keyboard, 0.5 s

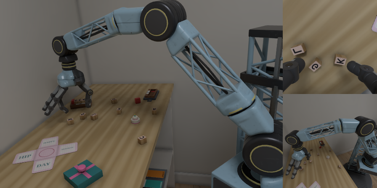R -338 408 988, -4 100 -3, -86 -4 -50, 78, tips 0 -58 176, 30 125 157, 0 42 178, -30 125 157. Base. Camera 496, -3 35 93, 100 9 0

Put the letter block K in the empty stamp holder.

> a22 f10 w9 e8 x29 thumb 0 15 0 middle 0 -6 0
